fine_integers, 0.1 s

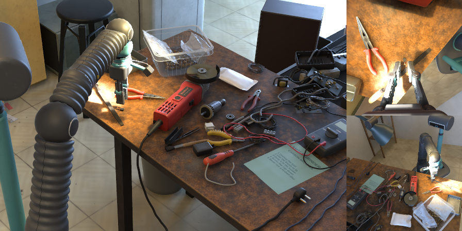R 221 488 52, 1 1 -100, -27 -96 -1, 17. Camera 411 -1012 1095, -1 80 -59, 100 4 2
22103,48796,5179,-31056,4193,-97,1700

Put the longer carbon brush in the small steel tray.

22049,48740,4256,-31125,4113,25,1700
